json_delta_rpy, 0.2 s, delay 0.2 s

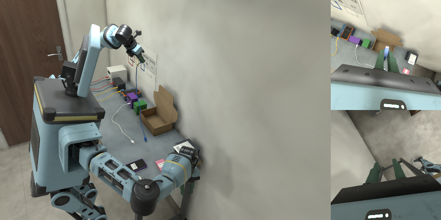R 421 -501 966, -7 -26 -96, -96 27 0, 36. L 491 137 1390, 57 10 -82, 18 -98 0, 11. Base. Camera -75 -969 1907, 47 67 -57, 85 -52 7

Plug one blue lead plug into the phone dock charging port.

{"left": {"position": {"x": -1.0, "y": 17.9, "z": -17.1}, "rotation": {"roll": -0.2, "pitch": 0.3, "yaw": 2.4}, "grip": 0.00}}
